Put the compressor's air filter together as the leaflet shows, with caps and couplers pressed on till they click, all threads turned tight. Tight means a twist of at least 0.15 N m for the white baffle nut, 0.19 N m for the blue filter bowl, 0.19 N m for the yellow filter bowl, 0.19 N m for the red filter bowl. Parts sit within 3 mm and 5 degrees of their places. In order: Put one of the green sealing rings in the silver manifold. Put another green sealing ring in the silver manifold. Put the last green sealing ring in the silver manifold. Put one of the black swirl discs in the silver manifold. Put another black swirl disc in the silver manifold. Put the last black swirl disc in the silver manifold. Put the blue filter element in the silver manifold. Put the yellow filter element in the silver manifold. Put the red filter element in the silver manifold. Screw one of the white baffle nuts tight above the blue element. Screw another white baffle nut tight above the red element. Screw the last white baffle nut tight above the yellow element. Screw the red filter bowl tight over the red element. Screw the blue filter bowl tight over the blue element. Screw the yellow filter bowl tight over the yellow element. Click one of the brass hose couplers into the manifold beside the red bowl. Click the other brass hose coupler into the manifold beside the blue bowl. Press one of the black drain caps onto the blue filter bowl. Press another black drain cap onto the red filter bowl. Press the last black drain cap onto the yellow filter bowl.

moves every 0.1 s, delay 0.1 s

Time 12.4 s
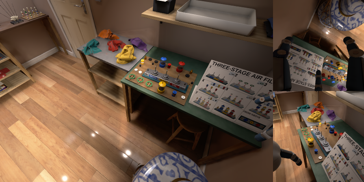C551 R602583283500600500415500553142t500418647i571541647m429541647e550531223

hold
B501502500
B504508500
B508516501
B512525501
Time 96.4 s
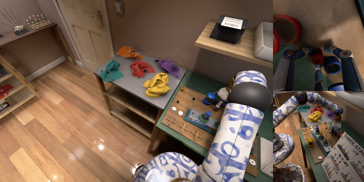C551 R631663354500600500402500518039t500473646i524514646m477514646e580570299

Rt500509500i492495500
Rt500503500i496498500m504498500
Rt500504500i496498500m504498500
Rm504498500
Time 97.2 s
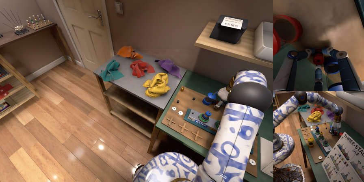C551 R631663354500600500402500518022t500481646i516509646m483510646e580570299

Ri489494494
hold
Rt500505498i493497497m508496497
hold
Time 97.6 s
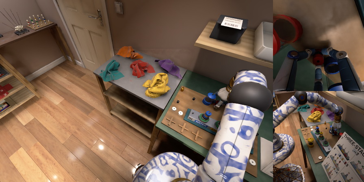C551 R631663354500600500402500518021t500482645i515508646m483509645e580570299

hold
R500495500
R500489499500501500500
R499482496504508499500
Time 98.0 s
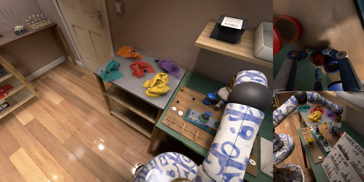C551 R631662354500600500402500518021t500482645i515509646m483510646e580570299

R499478490508515497500
R499475478508515496500
R500474466506510497500
R501471456
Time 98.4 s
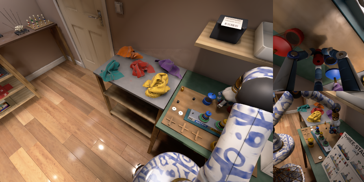C551 R631652347506599510407502536021t500482645i515509646m483510646e575559292

R501469450499500500500t500506497i491495495m510495495
R502469447496497501500t500508497i490494495m512494495
R503470445495494502500i489494494m512494494e492480470
R503474447494492503500
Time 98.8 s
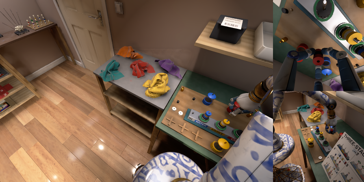C551 R632639325506599510406502535021t500482645i515508646m483510646e571545276

R503479451493491503500
R503487459493492503500t500508496
R503495467494494503500
R502499481496496502500
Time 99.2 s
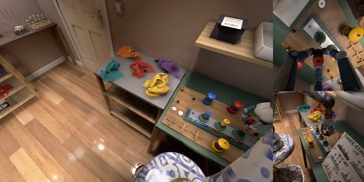C551 R633632305501600502403501524020t500482645i515508646m483510646e568539265

Rt500506497i491496495m509494495
R500500500t500504499i493497497m507496497
Rt500505498
hold
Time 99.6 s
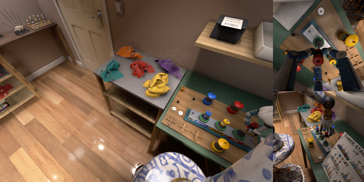C551 R633632302500600500402500521021t500481646i515508645m483509646e569538264

hold
hold
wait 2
R500502498501500500500
R499505497
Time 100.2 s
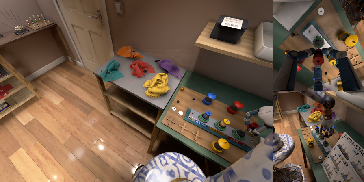C551 R633632302500600500402500521021t500481646i515509646m483510646e569538264

R500506498501500499500
R500508499
R500512499
R500515500
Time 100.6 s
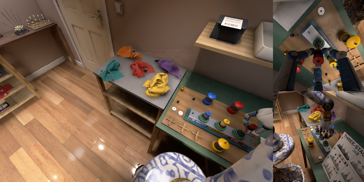C551 R633635301501600501402500521021t500481646i515509646m483510646e569538264

R500519500
R500521500
R500516500
R499511499
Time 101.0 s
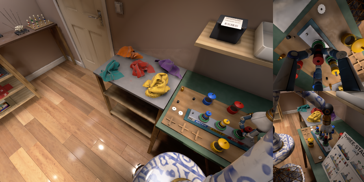C551 R633643301501600501402500522021t500481646i515509646m483510646e571540267

R500506500
R500502500
R500500500
hold
